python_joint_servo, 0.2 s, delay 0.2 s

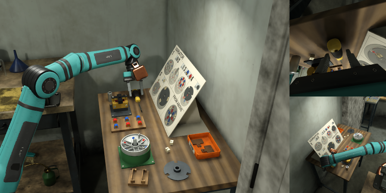R joints -53 30 70 -27 101 128, 635 587 28, 14 -54 -83, 97 25 0, 52. Camera 748 -791 826, -4 86 -51, 100 4 -2
arm.servo_j([-0.918, 0.531, 1.216, -0.467, 1.760, 2.237])
arm.gripper.move(0.052)

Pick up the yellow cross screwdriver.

arm.servo_j([-0.917, 0.533, 1.229, -0.465, 1.750, 2.241])
